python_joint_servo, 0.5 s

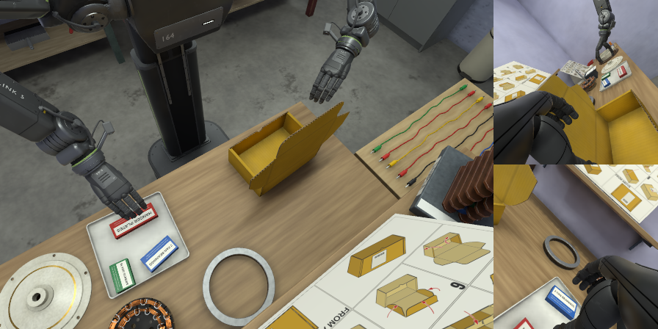R joints -24 128 -25 136 -33 -28 145, 395 -324 149, 15 8 -99, 97 20 16, 57, tips 13 5 105, 18 74 106, 3 75 105, -11 75 102, -23 76 91. L joints 114 84 -129 122 -43 33 116, 418 217 217, 14 -35 -93, -35 86 -37, 62, tips 13 -2 104, 17 -76 105, 4 -77 105, -10 -77 102, -23 -78 90. Torso joints 752. Base. Camera 724 -278 778, -36 32 -88, 57 82 6
right.servo_j([-0.416, 2.232, -0.443, 2.367, -0.569, -0.485, 2.531])
right.gripper.move(0.057)
right.move_thumb(0.013, 0.005, 0.105)
right.move_index(0.018, 0.074, 0.106)
right.move_middle(0.003, 0.075, 0.105)
right.move_ring(-0.011, 0.075, 0.102)
right.move_little(-0.023, 0.076, 0.091)
left.servo_j([1.996, 1.470, -2.245, 2.126, -0.752, 0.577, 2.017])
left.gripper.move(0.062)
left.move_thumb(0.013, -0.002, 0.104)
left.move_index(0.017, -0.076, 0.105)
left.move_middle(0.004, -0.077, 0.105)
left.move_ring(-0.010, -0.077, 0.102)
left.move_little(-0.023, -0.078, 0.090)
torso.move(0.752)
base.move(0.000, 0.000, 0.000)

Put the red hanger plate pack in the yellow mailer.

right.servo_j([-0.875, 2.135, -0.205, 2.243, -0.358, -0.753, 2.433])
right.move_middle(0.003, 0.074, 0.105)
right.move_little(-0.023, 0.077, 0.092)
left.servo_j([1.997, 1.472, -2.245, 2.127, -0.752, 0.578, 2.018])
left.move_index(0.017, -0.077, 0.105)
